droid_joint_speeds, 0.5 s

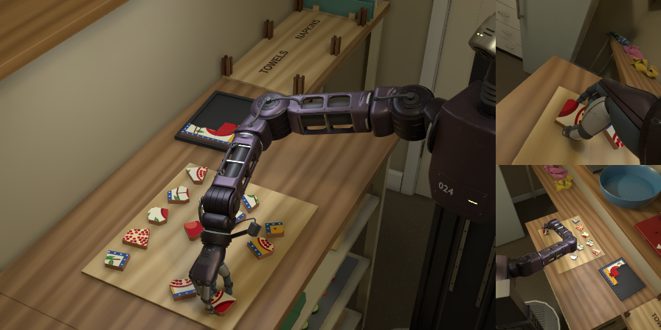R joints 66 64 -81 89 85 -38 18, 546 -270 26, -5 29 -96, 99 16 0, 32, tips 12 8 105, 13 68 106, 6 36 61, -8 34 54, -18 33 49. Torso joints 655. Base. Camera 1232 467 1138, -57 -55 -60, -70 72 1

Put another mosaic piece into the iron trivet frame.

[0.07, 0.08, 0.04, 0.10, 0.00, -0.11, 0.06, 0.80, 0.001, 0.006, -0.001, 0.001, -0.008, -0.003, 0.000, 0.000, -0.008, 0.000, 0.000, -0.005, 0.001, 0.000, -0.004, 0.000, 0.000, 0.000, 0.000]
